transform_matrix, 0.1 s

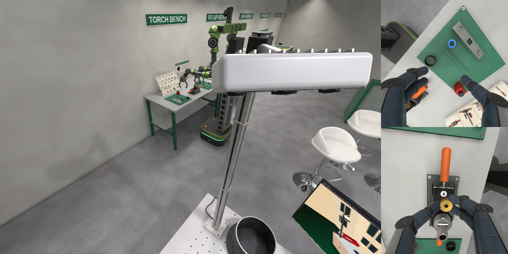R 440 36 921, -5 -1 -100, -98 -17 5, 14, tips 0 -15 145, 12 16 146, -12 16 146. L 410 402 975, 0 0 -100, 76 65 0, 62, tips 0 40 146, 12 -39 147, -12 -39 147. Base. Camera -1057 2017 1866, 51 -62 -59, -77 -64 1
right matrix: 0.171 -0.984 -0.051 0.440 -0.985 -0.171 -0.006 0.036 -0.003 0.051 -0.999 0.921; gripper: 0.014; thumb: 0.000 -0.015 0.145; index: 0.012 0.016 0.146; middle: -0.012 0.016 0.146
left matrix: -0.649 0.761 0.002 0.410 0.761 0.649 -0.002 0.402 -0.003 0.000 -1.000 0.975; gripper: 0.062; thumb: 0.000 0.040 0.146; index: 0.012 -0.039 0.147; middle: -0.012 -0.039 0.147
base: 0.000 0.000 0.000

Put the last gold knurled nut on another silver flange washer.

right matrix: 0.171 -0.984 -0.052 0.441 -0.985 -0.171 -0.006 0.036 -0.003 0.052 -0.999 0.896; gripper: 0.000; thumb: 0.000 -0.001 0.139; index: 0.012 0.004 0.142; middle: -0.012 0.005 0.142
left matrix: -0.649 0.761 0.001 0.410 0.761 0.649 -0.001 0.402 -0.002 0.001 -1.000 0.975; index: 0.012 -0.039 0.146; middle: -0.012 -0.039 0.146
